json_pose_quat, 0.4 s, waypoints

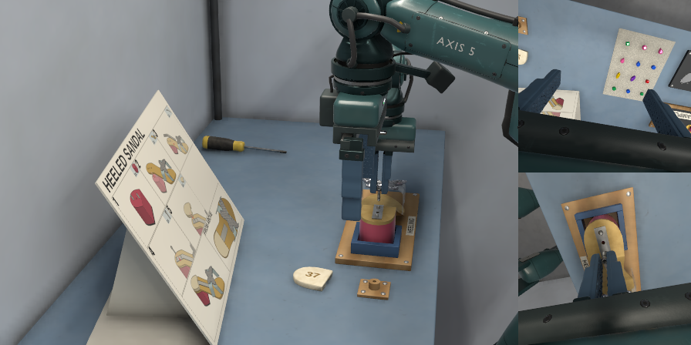R 363 21 123, 0 0 -100, 100 4 0, 8. L 349 449 307, 0 0 -100, 0 100 0, 110. Base. Camera 252 1291 683, 23 -89 -39, -97 -24 -2
{"right": {"position": [0.363, 0.021, 0.123], "rotation": [0.000, -0.693, -0.721, -0.002], "gripper": 0.008}, "left": {"position": [0.349, 0.449, 0.307], "rotation": [0.000, 0.000, 1.000, 0.000], "gripper": 0.110}, "base": [0.000, 0.000, 0.000]}

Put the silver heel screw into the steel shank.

{"right": {"position": [0.363, 0.025, 0.117], "rotation": [0.000, -0.696, -0.718, -0.002], "gripper": 0.000}}
